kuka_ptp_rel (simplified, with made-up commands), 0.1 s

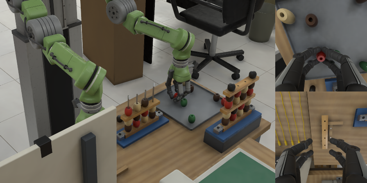R joints 9 3 52 40 140 118 41, 552 -272 130, 0 0 -100, -1 100 0, 45, tips 18 -30 147, 18 31 146, -18 31 146, -18 -31 146. L joints 7 -12 28 75 36 -111 -161, 433 240 25, 0 0 -100, 99 -17 0, 1, tips 19 9 146, 18 -8 146, -18 -10 146, -18 11 146. Torso joints 836. Base. Camera 1361 -853 1019, -60 57 -57, 67 74 3

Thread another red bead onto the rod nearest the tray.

R: GRIP(45.6)
L: PTP_REL {A1 -0.01, A2 -0.53, A3 0.91, A4 0.59, A5 0.71, A6 -1.39, A7 0.72}
L: GRIP(0.0)
L: SET_index({index_x 0.0, index_y -1.5, index_z 0.3})
